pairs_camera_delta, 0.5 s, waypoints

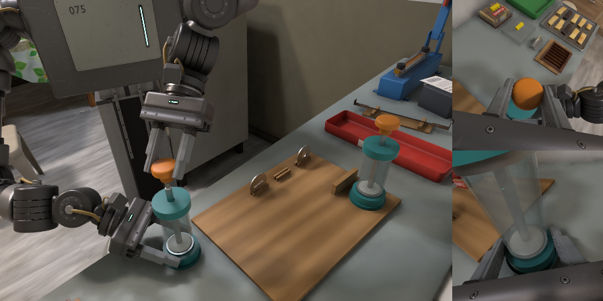R -92 186 637, 93 37 7, -18 58 -80, 67. L -100 30 525, -22 97 -13, -94 -17 31, 41. Camera 544, -5 -81 -58

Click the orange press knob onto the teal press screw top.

R: position x=+0 y=+0 z=+0 rotation rx=+0.0 ry=-0.1 rz=+0.2 grip=-7 | L: position x=+1 y=+13 z=+7 grip=-9
